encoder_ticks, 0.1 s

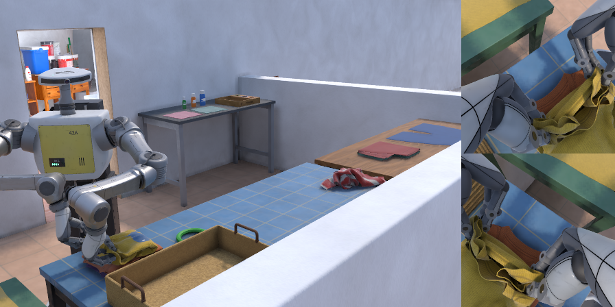R joints 79 22 -76 102 73 -69 138, 548 187 90, -38 64 -66, 66 -32 -69, 0, tips 16 36 135, 25 51 135, 7 51 135, -11 51 131. L joints 70 44 -61 70 95 -103 -11, 644 279 90, -63 40 -66, -29 67 68, 0, tips 16 -34 135, 25 -49 134, 6 -50 135, -12 -52 131. Torso joints 670. Base. Camera 1992 668 810, -96 1 -28, 2 100 -3
2943,2303,1179,3212,2875,1263,3613,0,16,36,135,25,51,135,7,51,135,-11,51,131,2846,2546,1358,2843,3134,872,1928,0,16,-34,135,25,-49,134,6,-50,135,-12,-52,131,670,0,0,2048

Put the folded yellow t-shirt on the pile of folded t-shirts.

2931,2303,1175,3208,2868,1274,3608,0,18,57,128,22,41,130,6,46,132,-11,52,132,2842,2534,1351,2829,3125,874,1918,0,18,-53,128,22,-42,131,6,-45,133,-12,-52,132,670,0,0,2048
